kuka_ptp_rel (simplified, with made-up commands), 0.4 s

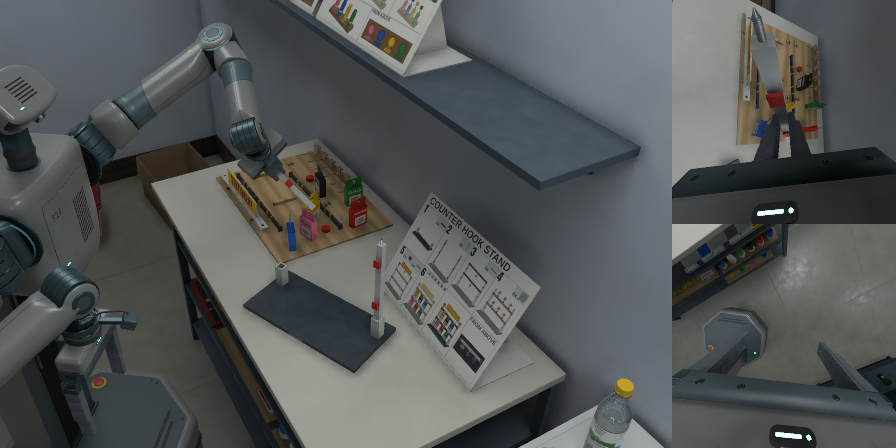R joints 103 83 -78 137 -70 105 -123, 354 -409 1014, 0 0 -100, 0 -100 0, 128. L joints 124 43 -121 123 -92 105 31, 528 374 1020, 12 61 -78, 61 58 55, 15. Torso joints 635. Base. Camera 876 -1140 1999, -10 80 -60, 99 12 0

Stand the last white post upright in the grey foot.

L: PTP_REL {A1 -0.16, A2 -4.97, A3 1.74, A4 -0.11, A5 0.85, A6 -0.17, A7 -13.09}
L: GRIP(0.2)
